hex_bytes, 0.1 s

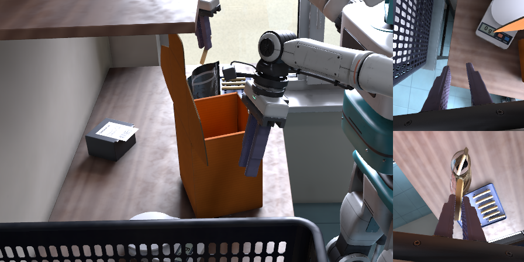R -20 734 1645, 9 99 12, -78 0 62, 13. L 63 713 973, -25 96 -15, -25 9 96, 30. Base. Camera 1045, -3 54 84, 100 6 0

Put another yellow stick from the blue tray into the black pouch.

813800854800800800E86800800800800800800C39800800800
